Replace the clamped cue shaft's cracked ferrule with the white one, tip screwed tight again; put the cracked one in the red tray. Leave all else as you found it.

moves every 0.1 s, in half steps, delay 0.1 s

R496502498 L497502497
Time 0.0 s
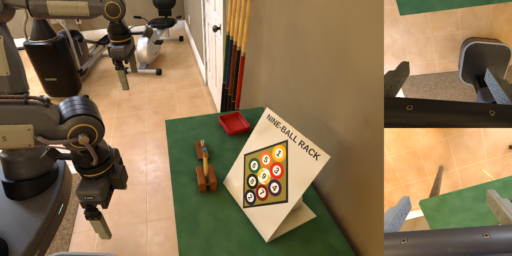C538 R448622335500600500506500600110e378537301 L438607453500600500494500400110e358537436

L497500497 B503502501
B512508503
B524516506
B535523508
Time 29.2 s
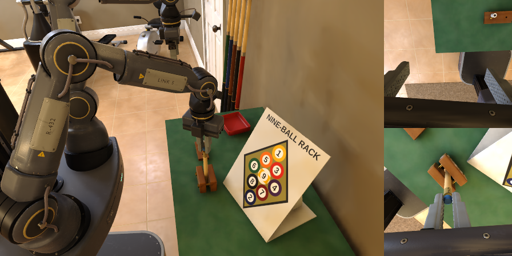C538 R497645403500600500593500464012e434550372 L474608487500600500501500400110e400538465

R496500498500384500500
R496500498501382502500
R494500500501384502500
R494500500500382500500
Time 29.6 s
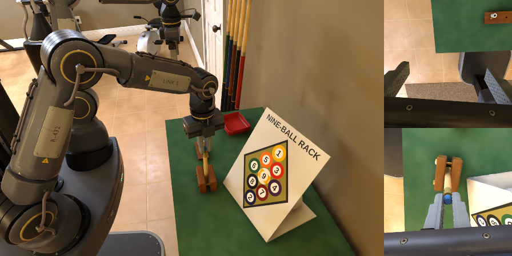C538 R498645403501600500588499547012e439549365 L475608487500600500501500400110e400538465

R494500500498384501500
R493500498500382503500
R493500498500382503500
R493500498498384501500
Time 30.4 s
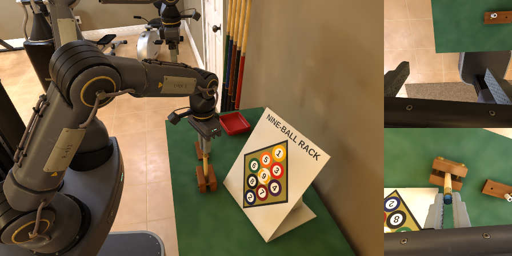C538 R498645403501600501442500581012e448551352 L474608487500600500501500400110e400538465

R493498495498382501500
R495498494498382501500
R495498494498382501500
R495498494499382498500
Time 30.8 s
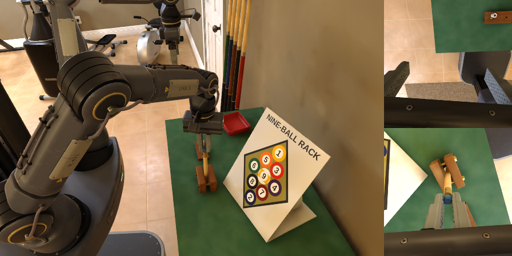C538 R497645403500600501400500509012e453554346 L474608487500600500501500400110e400538465

R496498493499384498500
R496498493498384501500
R498498494498386501500
R498498494500384500500
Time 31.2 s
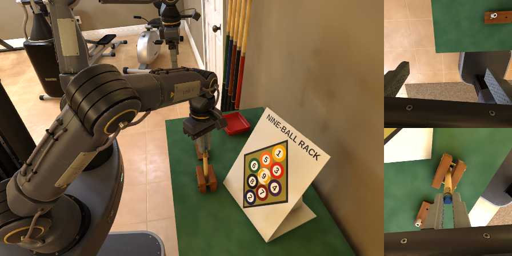C538 R497645403500600500428500431012e457557341 L474608487500600500501500400110e400538465

R498498494500382500500
R498498494499382498500
R499496496499382498500
R499494496499382498500
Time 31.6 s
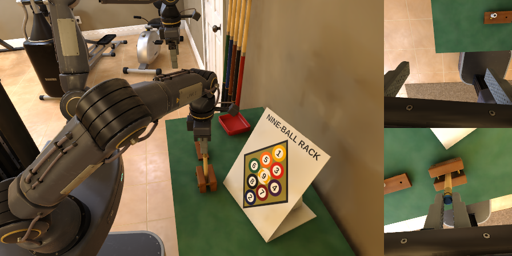C538 R497645403500600500506500400012e462561337 L474608487500600500501500400110e400538465

R499494496500384500500
R497492497500380500500
R499496498500408500500
R499498498500456500500
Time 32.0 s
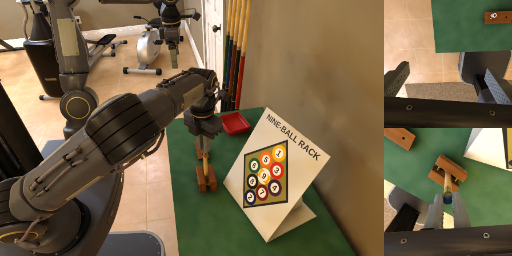C538 R497644403500600500582500442012e466566333 L474608487500600500501500400110e400538465

hold
hold
hold
R497484497500514500500 L504504478500498500460
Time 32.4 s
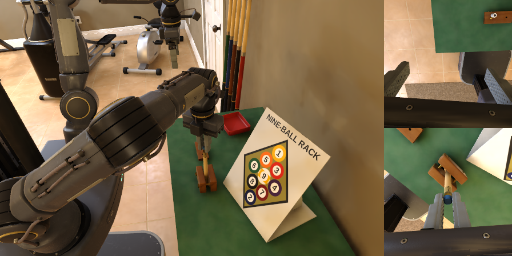C538 R497644403500600500584500446012e466567333 L474608487500600500501500400110e400538465

R496468493500526500500 L510512454500496500460
R495460473500532500500 L516518427500496500460
R492462446500532500500 L520524411500496500500
R487476416500534500500 L525526401500494500460
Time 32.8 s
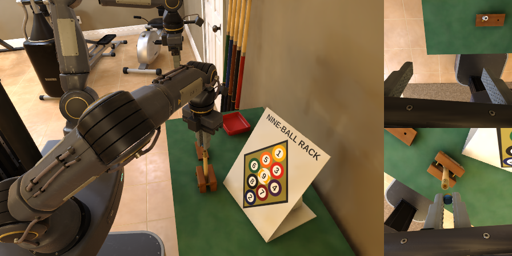C538 R497637399500600500573500432012e464563331 L477611476500600500504500400093e401538465

R484488397500534500500 L525528398500494500460
R484496388500534500500 L525528398499496498460
R486498390500532500500e448476426 L523528399499496498473
R483500390498532501500 L525528401500494500500
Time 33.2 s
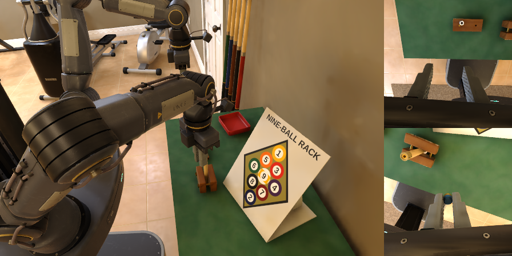C538 R494635378501600500554500416012e454556317 L483617455500600500508500400035e407538465

R483500390498530501500 L523528399500494500500
R484498391500518500500 L525526401499496498500
R484498394500506500500 L523526402499496498500
R485498407 L523528402499496498500
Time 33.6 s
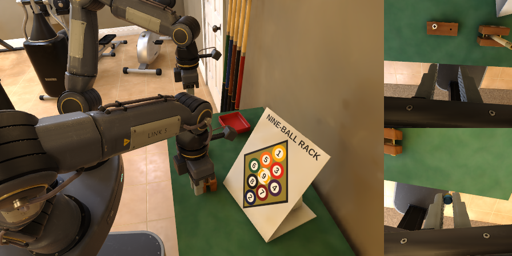C538 R491635355501600500540500408012e441551303 L489623434500600500511500401030e418540463

R488498420 L523530402500496500500
R491498441 L526532402
R493500461 L523538408499498498500
R495500483 L519552422
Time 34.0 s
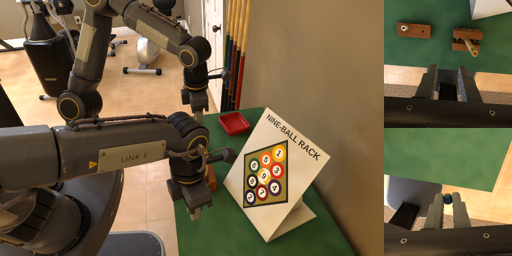C538 R489635340500600500539500408012e430548297 L494630413499600501514501401030e432543455

R498498494 L515562439
L508560469
L501554489
L497540500
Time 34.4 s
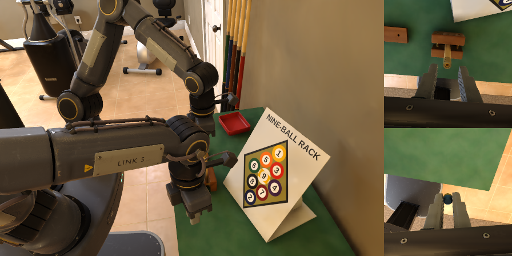C538 R489635338500600500540500408012e428548297 L497644402500600500514500401030e444548447

L498526501
L498514501
L498506501
hold
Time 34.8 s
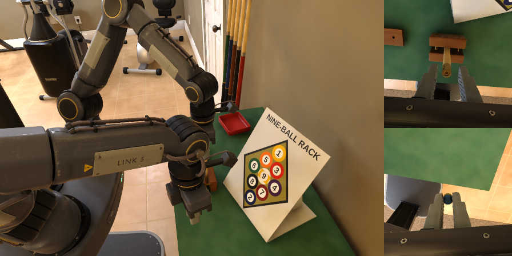C538 R489635338500600500540500408012e428548297 L497648403500600500514500401030e446549446

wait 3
R497498503 L496498501
hold
hold
L498498501
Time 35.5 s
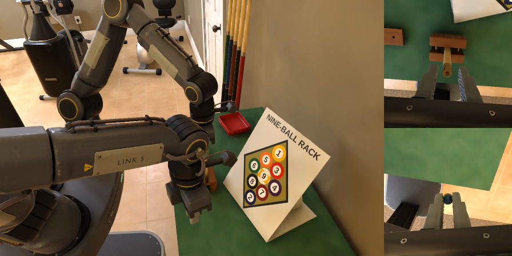C538 R489635338500600500540500408012e428548297 L497648403500600500514500401030e446549446

hold
hold
L498498501
L500498503500500500470
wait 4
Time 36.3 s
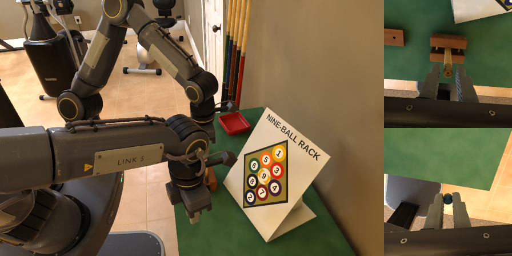C538 R489635338500600500540500408012e428548297 L497648403500600500514500401016e446549447

hold
L497498500
L497486500
L498472501
L497460503
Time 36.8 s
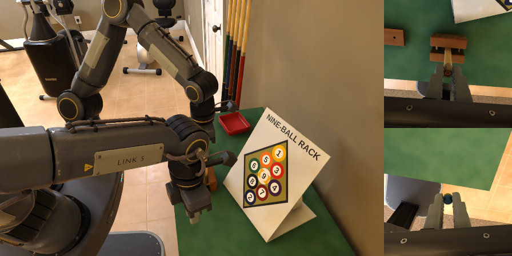C538 R489635338500600500540500408012e428548297 L497647403500600500514500401012e445548447

L500456506
L507466526
L518478551
L526500575
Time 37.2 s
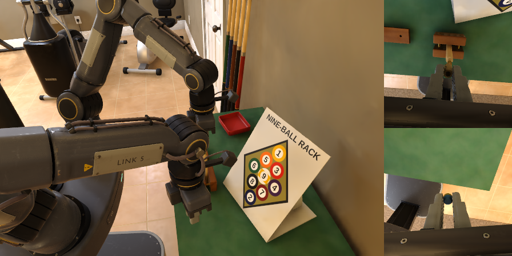C538 R489635338500600500540500408012e428548297 L498639405500600500514500401012e442546449

L532518591
L538526600502500499500e512518540
L537528603
L536526599
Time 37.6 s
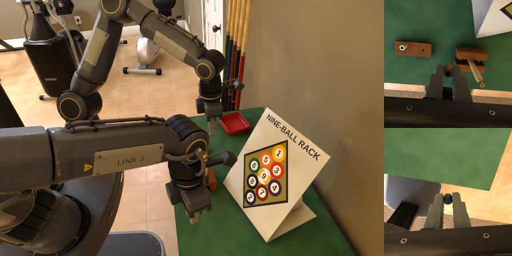C538 R489635338500600500540500408012e428548297 L505642423500600500514500401012e442548456

L536526599
L535528597
L535532597
L535536597
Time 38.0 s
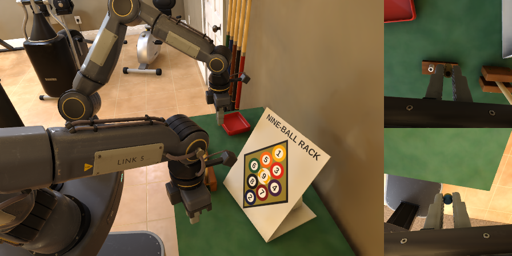C538 R489635338500600500540500408012e428548297 L513648444500600500514500401012e445553463

L534540596
L534544593
L533546586
L528546577
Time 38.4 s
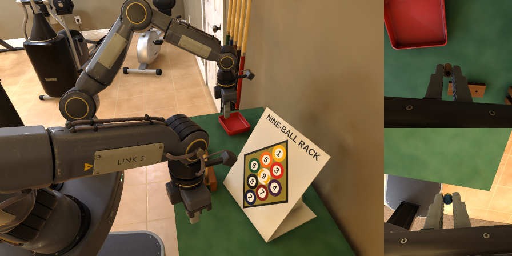C538 R489635338500600500540500408012e428548297 L520656464500600500514500401012e451561469

L521542564
L514532543
L510520526
L505508512
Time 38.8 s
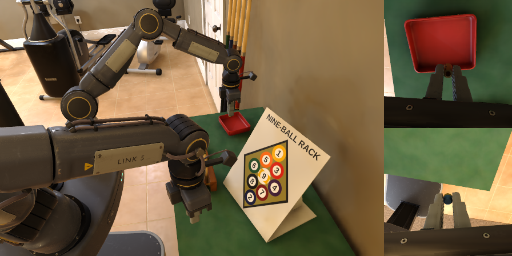C538 R489635338500600500540500408012e428548297 L526666478500600500514500401012e456570474

hold
hold
hold
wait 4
L497518503
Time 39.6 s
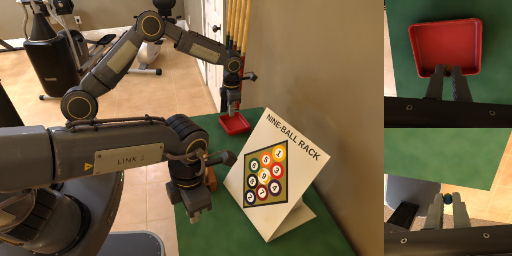C538 R489635338500600500540500408012e428548297 L526667480500600500514500401012e457571475

L497540505
L495552504
L497548503
L497534500
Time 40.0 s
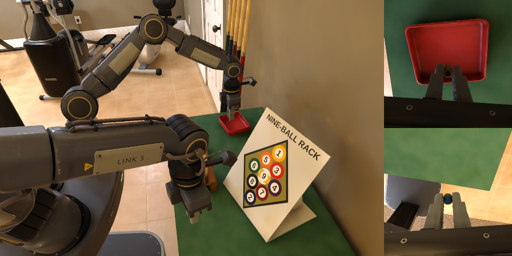C538 R489635338500600500540500408012e428548297 L526674480500600500514500401012e459575475

L497524500500500500518
hold
L499502498
L499500498
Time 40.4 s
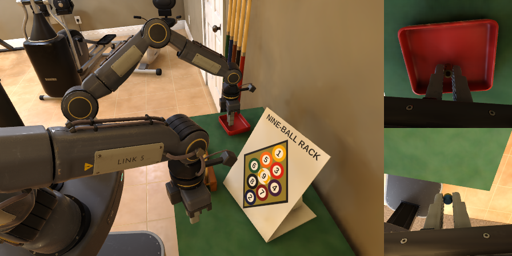C538 R489635338500600500540500408012e428548297 L526679480500600500514500401012e460578476

hold
hold
hold
hold
L499476498
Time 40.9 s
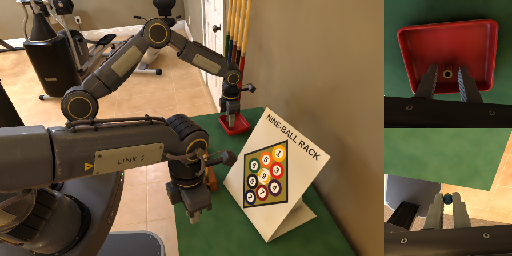C538 R489635338500600500540500408012e428548297 L526680480500600500514500401030e460578476

L497452497
L491436492
L481438485e475464498
L467458468
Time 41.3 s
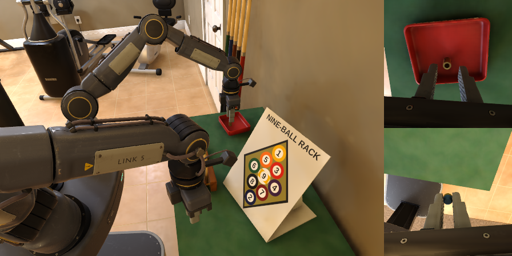C538 R489635338500600500540500408012e428548297 L525670479500600500514500401030e456571475

L451478450
L436490434
L428494427
L424498426
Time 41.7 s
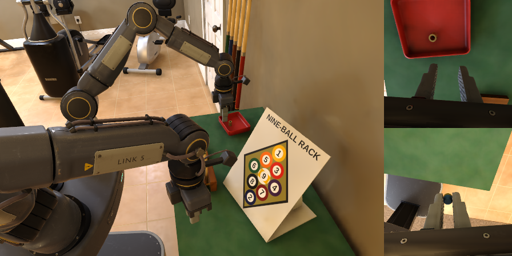C538 R489635338500600500540500408012e428548297 L516666470500600500514500401030e451563473

L423502424
L435506435
L445510444
L460510461
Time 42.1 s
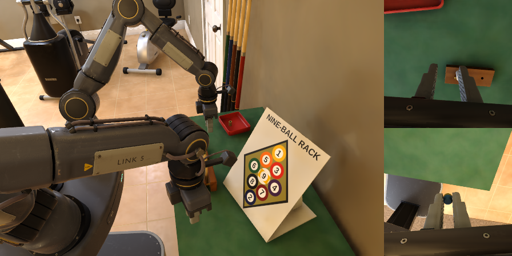C538 R489635338500600500540500408012e428548297 L501666455501600500514500401030e444555468

L473508476
L487506488
hold
hold
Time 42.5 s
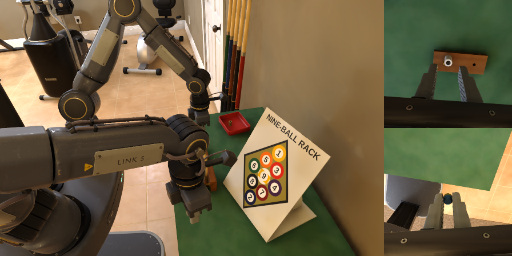C538 R489635338500600500540500408012e428548297 L495669449500600500514500401030e443553466

L497498500
L497500500
L498514501
L500528500
